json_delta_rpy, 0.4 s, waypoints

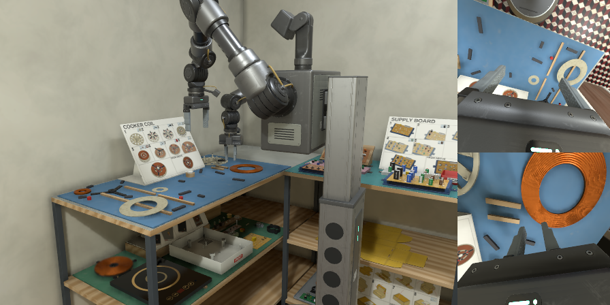R 517 -275 915, 1 -1 -100, -95 -31 0, 32. L 442 116 1126, 0 0 -100, 0 100 0, 110. Base. Camera -401 1289 1312, 50 -84 -20, -86 -51 -1

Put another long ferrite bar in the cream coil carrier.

{"right": {"position": {"x": -55.4, "y": 60.9, "z": 1.6}, "rotation": {"roll": 0.3, "pitch": 0.3, "yaw": 37.1}}, "left": {"position": {"x": -0.1, "y": -0.3, "z": 0.0}}}
